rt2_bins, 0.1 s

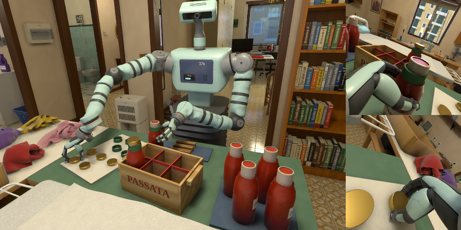R 633 -404 20, 0 -1 -100, 54 -84 0, 38, tips 13 15 104, 18 66 105, 3 66 105. L 483 -60 126, 56 -72 -42, -79 -62 1, 58, tips 12 -5 105, 17 -74 106, 3 -77 105. Base. Camera 1214 334 534, -86 -37 -36, -38 92 -3

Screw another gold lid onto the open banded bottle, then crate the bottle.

0 128 128 128 128 128 128 185 128 129 127 128 127 127 128 126 128 128 128 128 128 128 128 118 128 128 128 128 128 128 128 128 128 128 128 128
